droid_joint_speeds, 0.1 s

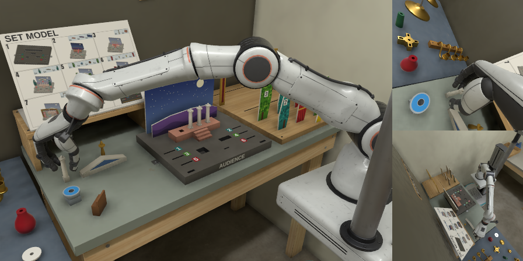R joints -57 56 51 -37 45 10, 567 683 866, 14 -12 -98, 69 72 1, 35, tips 21 38 177, 34 94 178, 9 94 178, -14 57 94, -30 55 85. Torso joints 456. Base. Camera -344 761 1436, 76 -44 -48, -50 -86 1

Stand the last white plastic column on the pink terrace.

[0.00, 0.00, 0.00, 0.00, 0.00, 0.00, 0.76, -0.001, 0.022, 0.000, 0.002, -0.029, 0.000, 0.000, -0.026, 0.000, 0.000, 0.000, 0.000, 0.000, 0.000, 0.000, 0.000, 0.000, 0.000, 0.00]
